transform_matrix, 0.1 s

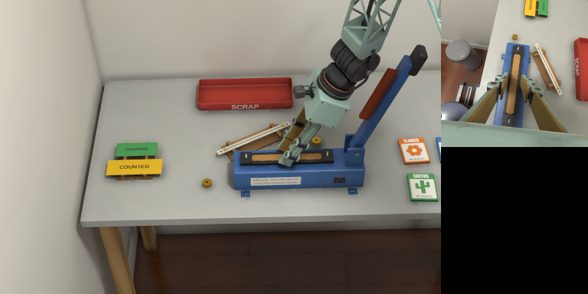R 469 -560 104, 44 0 -90, 0 -100 0, 37. Base. Camera 553 740 1486, 5 -69 -72, -100 -1 -5
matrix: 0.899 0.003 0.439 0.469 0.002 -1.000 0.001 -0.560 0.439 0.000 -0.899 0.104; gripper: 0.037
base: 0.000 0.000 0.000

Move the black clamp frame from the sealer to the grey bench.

matrix: 0.899 0.003 0.437 0.469 0.003 -1.000 -0.001 -0.560 0.437 0.002 -0.899 0.107; gripper: 0.035
